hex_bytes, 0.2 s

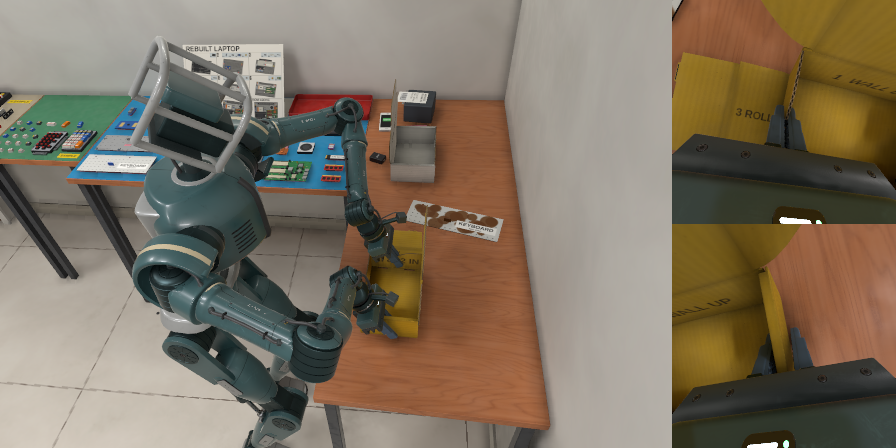R 55 1077 710, 51 86 -8, -17 1 -99, 20. L 89 1069 926, 49 87 -9, -17 -1 -99, 2. Base. Camera 1099, -6 70 71, 100 8 0

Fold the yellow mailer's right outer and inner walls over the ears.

8008008007F77FC80AC65800800800800800800FFF800800800
